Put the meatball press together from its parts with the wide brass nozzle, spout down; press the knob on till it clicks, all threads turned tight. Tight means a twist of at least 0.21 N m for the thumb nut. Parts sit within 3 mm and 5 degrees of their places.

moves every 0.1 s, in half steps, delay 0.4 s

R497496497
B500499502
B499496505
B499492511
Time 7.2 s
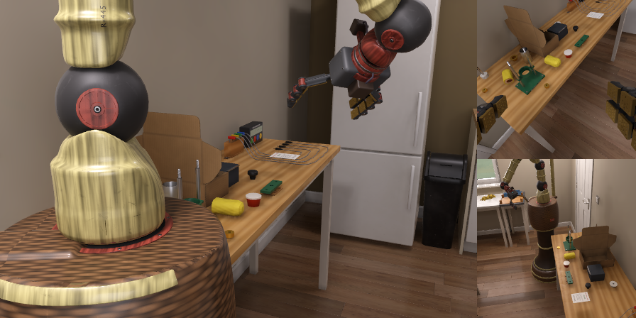C515 R543535482471557577596515525132e489423416

B498487517
B497483523
B497479528
B497476533
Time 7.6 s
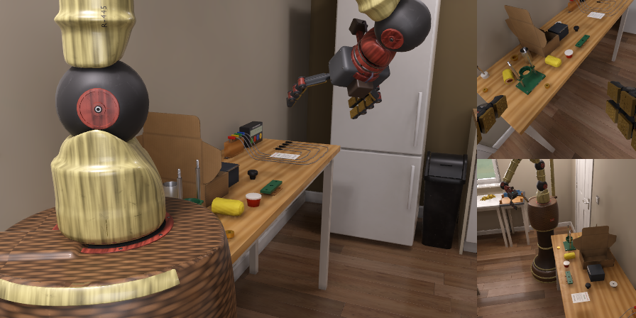C515 R543535484469557576595515527132e491423417

B496472538
B496468542
B496465547
B496462551
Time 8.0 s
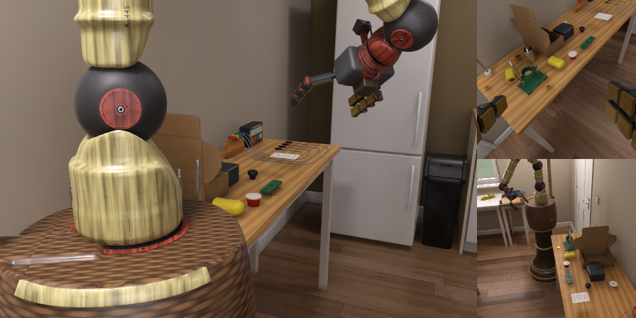C515 R545535490464557574593515534132e498423419

B495459555
B495457558
B495455562
B495452564
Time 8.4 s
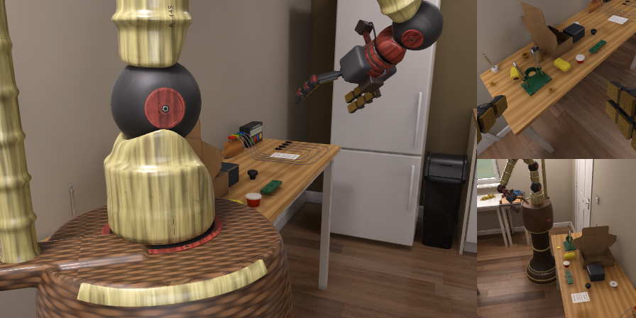C515 R547535501454557568587515547132e510423425

B495450566
B495449568
R499498498 B494449570
B494448570
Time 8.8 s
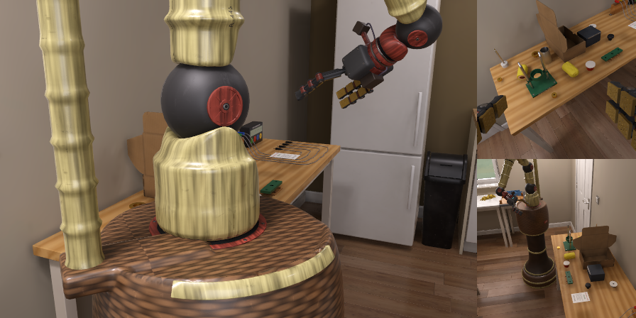C515 R546535519441557557576515564132e525423435

B495447570
B495447571
B495448571
B495449569
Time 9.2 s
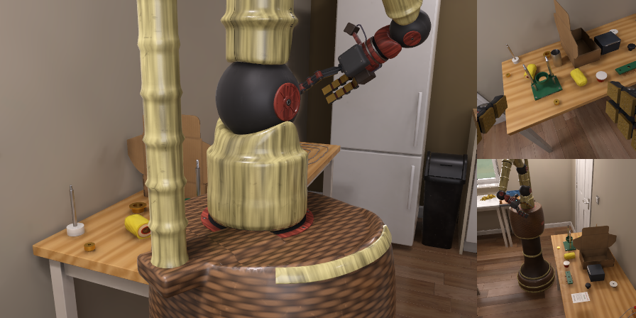C515 R543535534431557545563515577132e539423449

B495450567
B495451566
B495452564
B495455561
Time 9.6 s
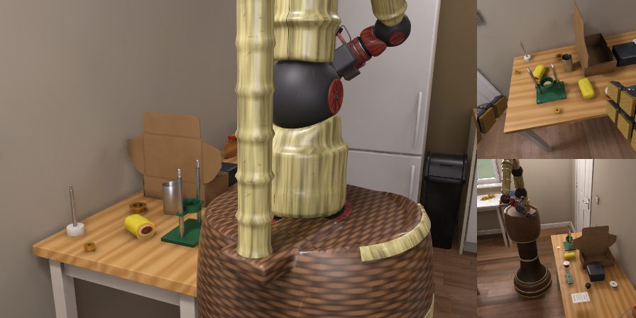C515 R536535550423557530545515588132e549423467

B495457558
B495460554
B495462550
B496466546
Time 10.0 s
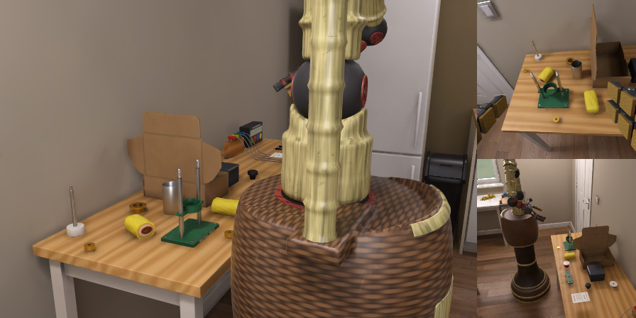C515 R526535565419557513525515596132e556423484

B496469542
B496473537
B497476532
B498480527
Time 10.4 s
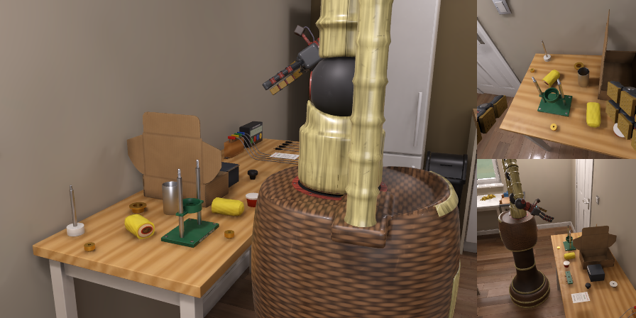C515 R517535574418557500511515598132e559423498

B498484522
B498488516
B499492510
B499497505
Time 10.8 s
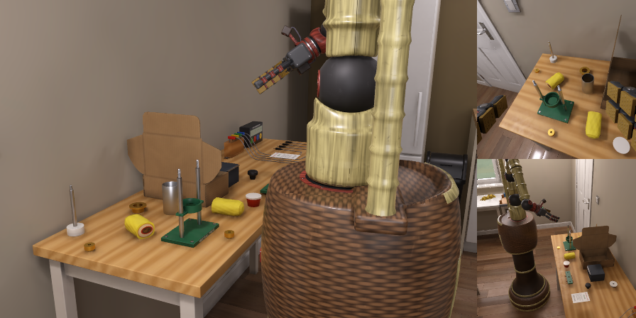C515 R510535578418557493502515599132e559422508

hold
hold
hold
hold
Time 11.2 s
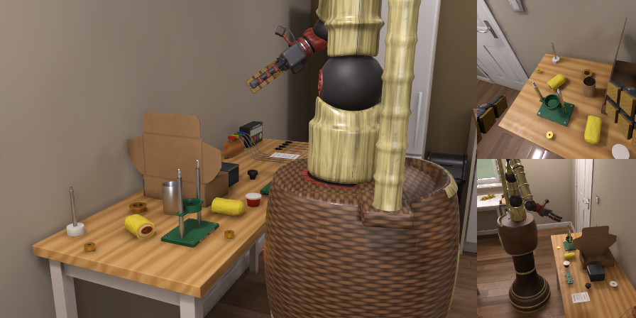C515 R509535580418557491499515599132e559422511

R484514503500482497460
R463530506502460493460
R437546510505440490460
R418552510509428489500
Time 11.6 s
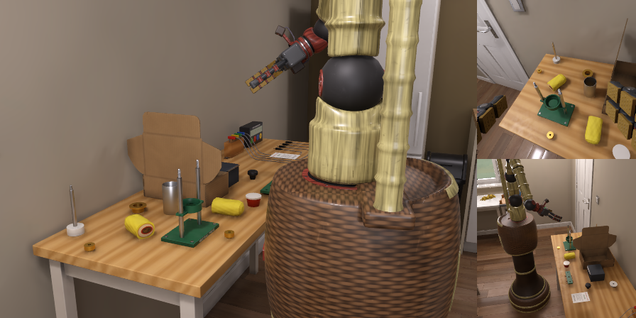C515 R508535579418557490498515599132e559423511

R406556508511424491460
R400554504511422491460
R399554506515422493500
R399556508516422494500
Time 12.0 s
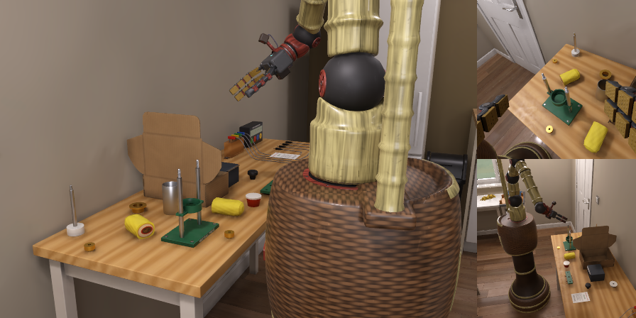C515 R497545582432563461460513591122e550432530

R401556511516424497500
R404558514517424501500
R408558513518422503500
R410558512520422504500
